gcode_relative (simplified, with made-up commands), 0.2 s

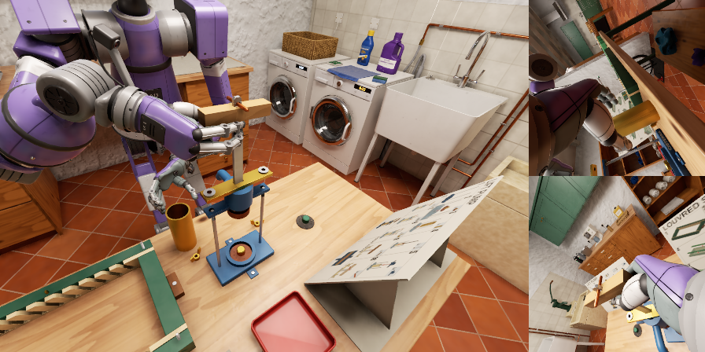R 571 6 389, 4 97 -22, 97 -9 -24, 0, tips 11 39 123, 23 51 125, 6 55 125, -10 43 55. L 369 -69 84, 98 1 -17, -1 100 0, 76, tips 15 -1 125, 21 -92 125, 4 -92 125, -12 -93 122. Base. Camera 877 -166 572, -61 48 -63, 58 81 5

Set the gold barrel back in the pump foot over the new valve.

T2 G91 G1 X0.3 Y-14.7 Z-4.1 A-0.2 B-1.9 C0.1 S76.3
